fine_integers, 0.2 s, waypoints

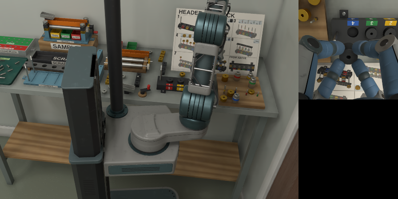R 340 339 164, 1 -1 -100, -57 82 -1, 24, tips 0 -21 157, 22 0 157, 0 22 157, -21 0 157. Base. Camera -25 -837 963, 7 75 -65, 100 -7 3
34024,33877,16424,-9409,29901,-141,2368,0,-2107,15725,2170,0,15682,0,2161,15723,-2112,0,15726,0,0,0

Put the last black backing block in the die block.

33116,34390,12012,-9426,29948,-62,898,0,-1138,15290,736,0,14992,0,666,14998,-622,0,15004,10,0,-4
